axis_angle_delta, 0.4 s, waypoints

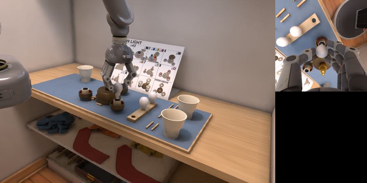R 512 43 132, 0 0 -100, -97 25 0, 36, tips 0 -29 175, 30 24 177, 0 31 178, -30 23 177. Base. Camera 77 -646 440, 57 73 -38, 80 -60 6

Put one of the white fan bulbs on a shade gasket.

position: -0.1 0.0 -0.8; gripper: 2.2; thumb: 0.0 0.6 -0.2; index: 0.0 0.0 -0.1; middle: 0.0 -1.0 -0.2; ring: 0.0 0.0 0.0
base: 0.0 0.0 0.0
